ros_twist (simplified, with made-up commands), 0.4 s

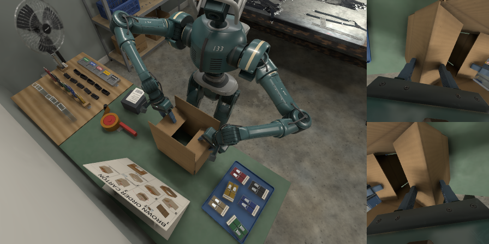R 429 -3 1051, 1 43 -90, -2 -90 -43, 58. L 438 221 1053, -1 -44 -90, -2 -90 44, 59. Base. Camera 774 370 1830, -41 -33 -85, -60 80 -3

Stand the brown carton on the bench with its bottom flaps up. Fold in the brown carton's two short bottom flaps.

right_twist: {linear: {x: -0.001, y: -0.022, z: -0.020}, angular: {x: -0.62, y: 0.02, z: 0.00}}
right_gripper: {position: 0.041}
left_twist: {linear: {x: 0.001, y: 0.021, z: -0.021}, angular: {x: 0.61, y: -0.02, z: 0.00}}
left_gripper: {position: 0.042}
cmd_vel: {linear: {x: 0.000, y: 0.000}, angular: {z: 0.000}}
